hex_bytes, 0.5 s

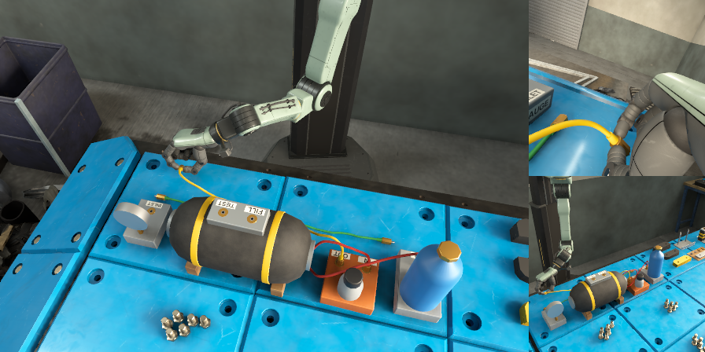R -275 958 750, -37 90 -24, -91 -30 28, 2, tips 22 40 128, 25 70 131, 8 54 75, -14 52 67. Base. Camera 1790, -2 80 60, 100 3 0

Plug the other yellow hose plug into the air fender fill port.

79A8017847E1A2ADF2FFF80780B7FA801813818800800800800800800800800800
